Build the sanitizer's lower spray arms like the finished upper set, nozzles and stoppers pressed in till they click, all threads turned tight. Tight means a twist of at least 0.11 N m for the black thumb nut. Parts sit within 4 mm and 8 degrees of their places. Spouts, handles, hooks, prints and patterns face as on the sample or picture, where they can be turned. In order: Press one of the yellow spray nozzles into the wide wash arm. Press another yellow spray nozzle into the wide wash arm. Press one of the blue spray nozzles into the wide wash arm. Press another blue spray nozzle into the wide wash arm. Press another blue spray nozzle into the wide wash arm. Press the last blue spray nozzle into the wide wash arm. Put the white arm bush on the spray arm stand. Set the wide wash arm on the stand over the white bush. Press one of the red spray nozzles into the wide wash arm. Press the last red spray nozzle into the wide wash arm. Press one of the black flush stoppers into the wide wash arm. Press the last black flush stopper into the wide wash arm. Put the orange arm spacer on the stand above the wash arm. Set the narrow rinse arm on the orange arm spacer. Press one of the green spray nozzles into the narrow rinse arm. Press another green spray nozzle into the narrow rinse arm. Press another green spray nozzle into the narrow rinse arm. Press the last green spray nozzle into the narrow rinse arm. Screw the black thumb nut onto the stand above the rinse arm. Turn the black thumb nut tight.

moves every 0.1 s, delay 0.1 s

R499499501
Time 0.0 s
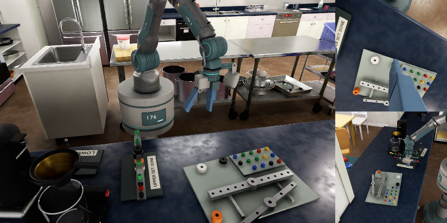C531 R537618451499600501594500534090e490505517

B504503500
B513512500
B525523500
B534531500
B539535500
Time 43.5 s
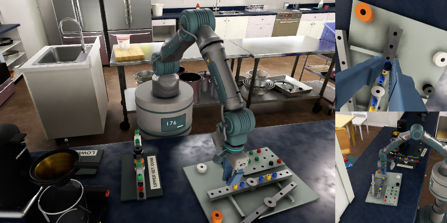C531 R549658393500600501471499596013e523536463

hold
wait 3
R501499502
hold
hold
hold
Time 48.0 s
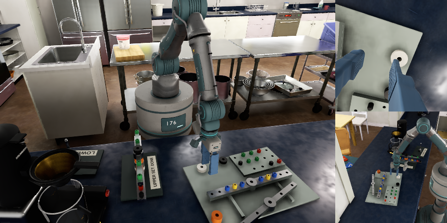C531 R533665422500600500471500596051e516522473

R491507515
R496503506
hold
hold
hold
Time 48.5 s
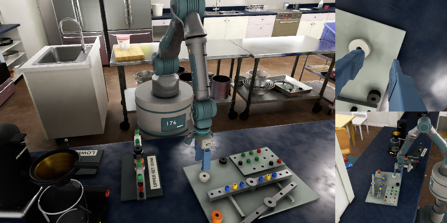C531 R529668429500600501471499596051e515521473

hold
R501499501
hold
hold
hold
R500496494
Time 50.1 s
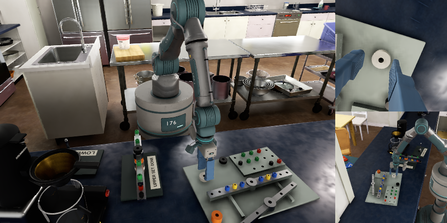C531 R530668417500600500471500596051e514526468

R500512502500500501500
R500514502
R500512501500500500500
R500507500
R500502498500500500460
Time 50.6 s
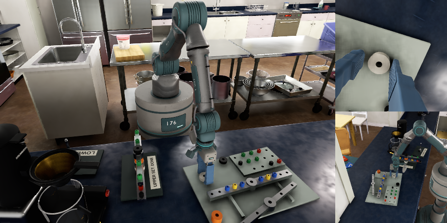C531 R531675417500600501471499596051e516530465

R500499499500500500460
R500499501500500500460
R500499501500500500460
R500499501500500500490
R500499501500500500490
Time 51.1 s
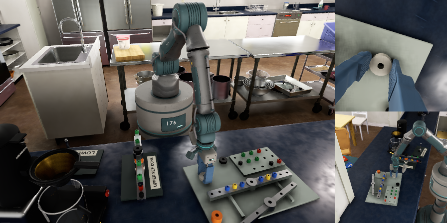C531 R531675416500600501471499596039e516531464

R500497501499500500490
R500489501
R498479502500500500500
R486469504
R473462506500501500500
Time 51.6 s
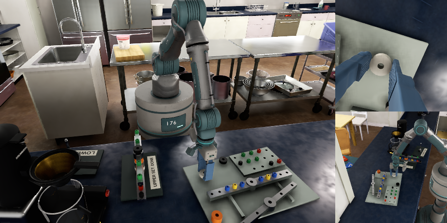C531 R530669416500600500471500596039e515528467

R460459507500503500500
R452461509501503500500
R448462510501503500500
R448462510500503501500
R448461510500503501500
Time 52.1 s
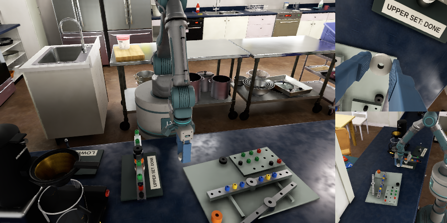C531 R507649420501600500476500597039e501513480

R448463510501502501500
R446468510501502501500
R444475511500503501500
R440486512500504501500
R437495512500504501500
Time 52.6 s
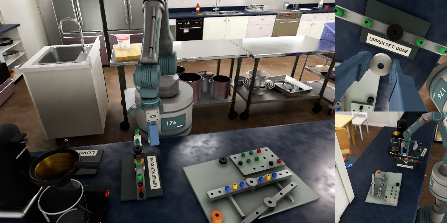C531 R478633426501600500481500598039e488505494

R436499511501503501500
R436500512501503502500
R437500512500503502500
R437501513500503501500
R436501512500504501500
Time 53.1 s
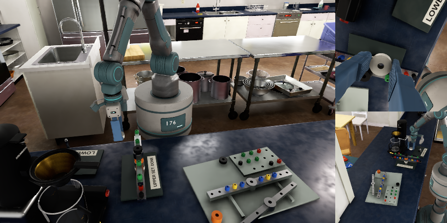C531 R444632432501600500487500599039e475506496

R436502512500504501500
R436502512500503502500
R437502512500503502500
R441501512500503501500
R447502511500503501500
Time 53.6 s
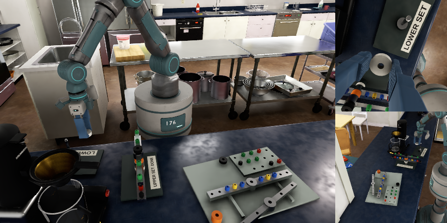C531 R410634438501600500493500600039e459510496

R455502509
R463502507500502501500
R473503506
R482504504500501501500
R491502502
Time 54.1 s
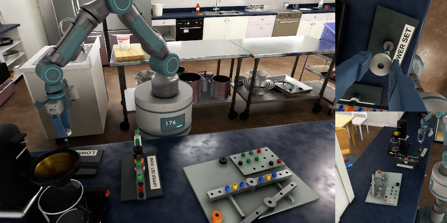C531 R390635441501600500497500600039e447517495

hold
hold
R501499502
R500500502
R500505502500501500500
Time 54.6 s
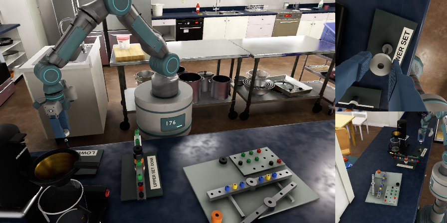C531 R389636441500600500497500600039e446518494

R501511503
R501514504500501500500
R500512504500501500500
R500510503
R501508503
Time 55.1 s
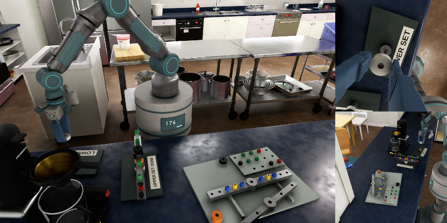C531 R388642442501600500499500600039e444520493

R502506503
R503505503
R501504502
R499503500501500500500
R499504500
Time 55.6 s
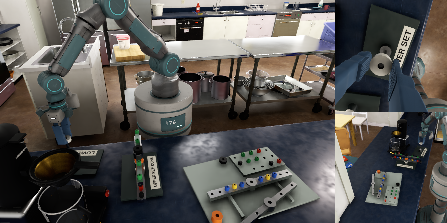C531 R388645442500600500499500600039e443521492

R501504501
hold
hold
R501498502
hold
hold
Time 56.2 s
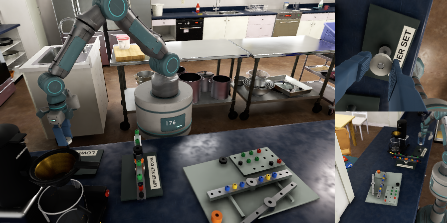C531 R388647442500600501499499600039e442522491

hold
hold
R502498502
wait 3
R502510502
R501522502
R501531502
R501532502
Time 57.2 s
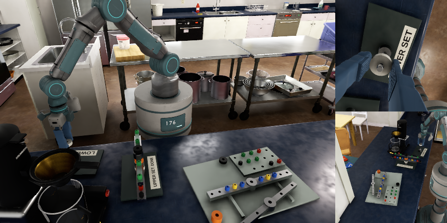C531 R388651442500600501499499600039e441524490

R501530502
R501527502
R501519502
R501511502
hold
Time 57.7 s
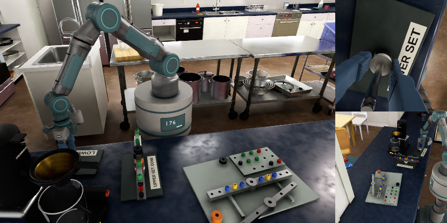C531 R388667442500600501499499600039e435532485

R501500502
hold
hold
R501499502500500500511
hold
hold
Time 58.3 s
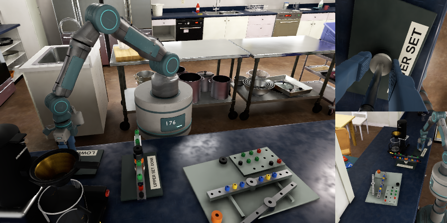C531 R388668442500600501499499600039e435532485

R501499501
hold
hold
R500495502
R500490503
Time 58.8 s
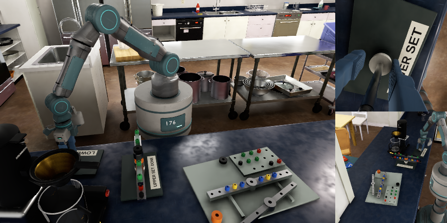C531 R388668442500600501499499600050e435533484

R501480503
R501467502
R501454502
R500443501
R512446499
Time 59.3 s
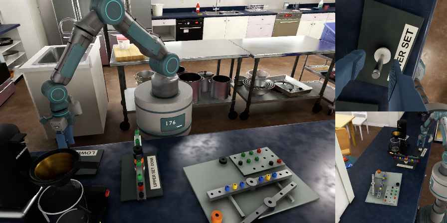C531 R389652443500600501499499600050e439525489

R533460494500499499500
R551476490500498499500
R559486488500497500500
R561491488500497500500
R562493489500497499500
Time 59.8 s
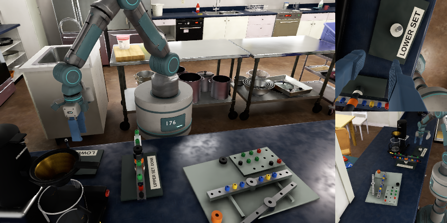C531 R410636438500600501496499600050e455512495

R562493489500497499500
R562492488500497499500
R562493488500497499500
R562495488500497499500
R562497488500497499500
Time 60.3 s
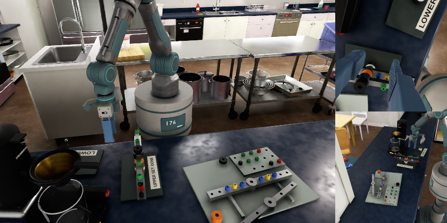C531 R443633431499600501491499600050e472506496

R562498488500497499500
R562499488
R563499488499497499500
R563502488499497499500
R562507489500497499500
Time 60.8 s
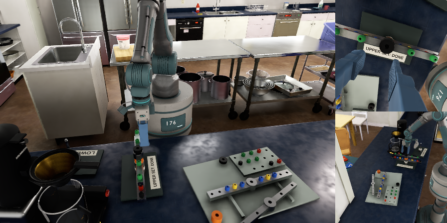C531 R476632424499600501486499599050e485505494

R561512488500497499500
R560516488500497498500
R560518488500497498500
R559518488
R560518488499498499500
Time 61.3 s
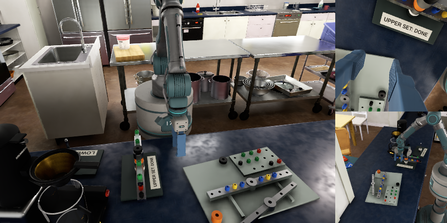C531 R508640418499600501481498598050e498509486

R560519489499497499500
R560519489499497499500
R559519488499497499500
R559519488500497499500
R559519488500497499500
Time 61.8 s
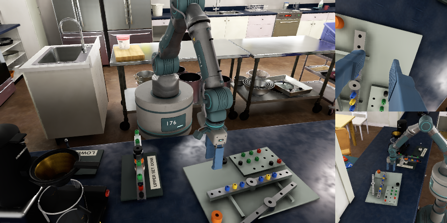C531 R539650411499600501476499597050e514519476

R557518488
R552516489499498499500
R545514491499498499500
R537513493499498499500
R527512494
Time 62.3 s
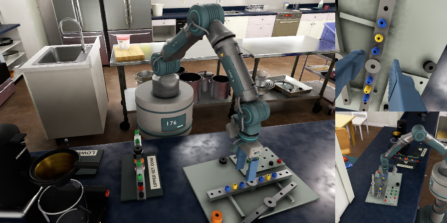C531 R567659405499600501472499596050e531532469

R518511496500499499500
R510508498
hold
R499500501
R498499501
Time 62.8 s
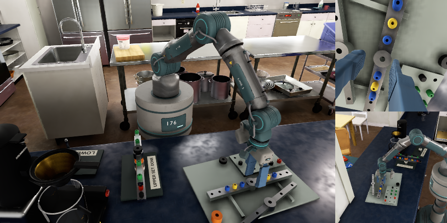C531 R574663404499600501471499596050e536539467

hold
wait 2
R498499500
R497499500
hold
hold
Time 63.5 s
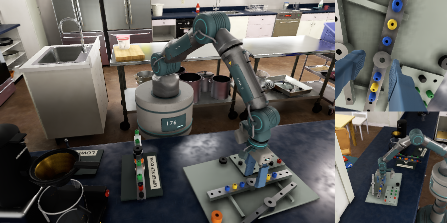C531 R573663403499600501471499596050e536539467

hold
R499504502
R499510503500499500500
R499514503
R499513501
R499513501
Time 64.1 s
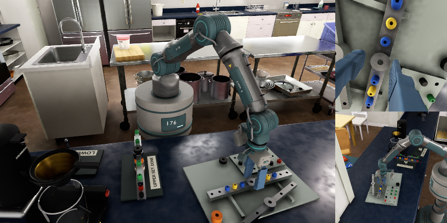C531 R573667404499600501470499595050e537541466

R499511500499500499500
R499506499
R499502499500500500460
R500499499500500500460
R500499500500500500460
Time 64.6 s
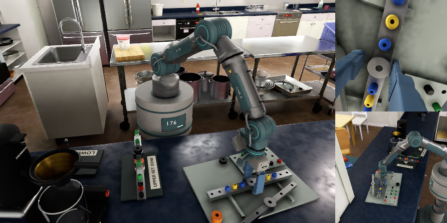C531 R573672403500600500470500595050e538544464

R499498501500500500460
R499498501500500500490
R499498501500500500490
R499497501500500500490
R499488501
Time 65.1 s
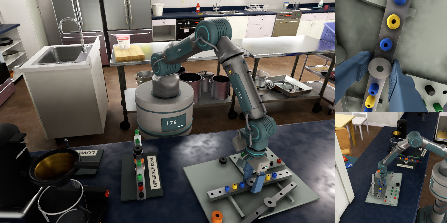C531 R574673403500600501470499595039e538544464

R496478501
R484467504
R469460507500501500500
R456457509500502500500
R448459510500503500500
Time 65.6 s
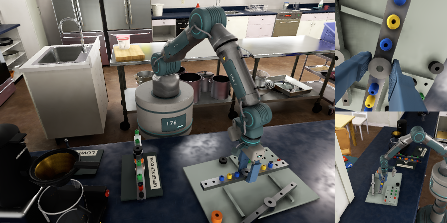C531 R565659405500600500471500596039e532535468

R446461511500503500500
R446461512500503500500
R446460512
R446461512500502501500
R444468512500503501500
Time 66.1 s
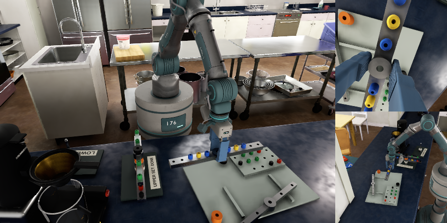C531 R537638411501600500475500597039e514516480

R441476512500503501500
R438486513501503501500
R436494514501503501500
R435499514500503501500
R435499514499503501500
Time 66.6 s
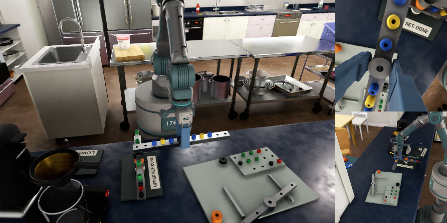C531 R505631418501600501481499598039e499507490

R435498514500503501500
R435498514500503501500
R435499514500503501500
R435498514500503501500
R435498514500503502500
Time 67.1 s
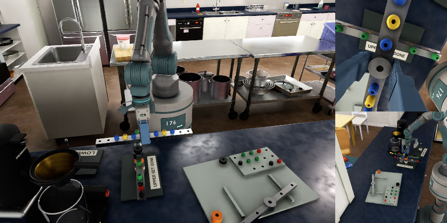C531 R470631425502600501486500599039e485505495

R435498514500503502500
R436498514500503501500
R435498515500503501500
R435499515500503501500
R435499515500503501500
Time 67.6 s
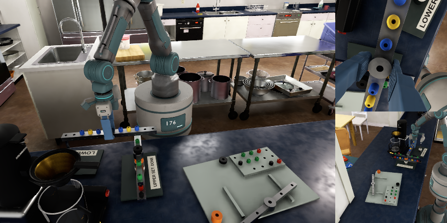C531 R436631432502600501491499600039e472506496

R435499514499503501500
R436499514499503502500
R441502514500503502500
R447507512500503501500
R455510510500502501500
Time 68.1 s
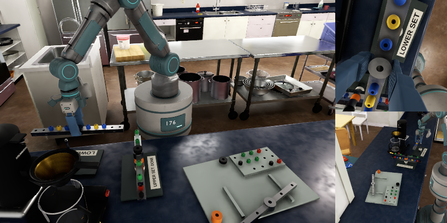C531 R403632439501600500497500600039e456511496

R464512508500502501500
R474511506
R483509505
R492504503
hold
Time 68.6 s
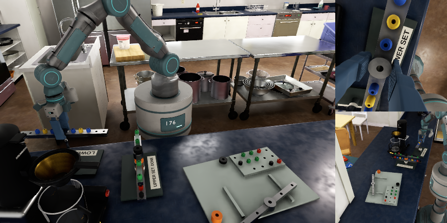C531 R388639442501600501499499600039e445518494

hold
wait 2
R501498502
R502498502
hold
hold
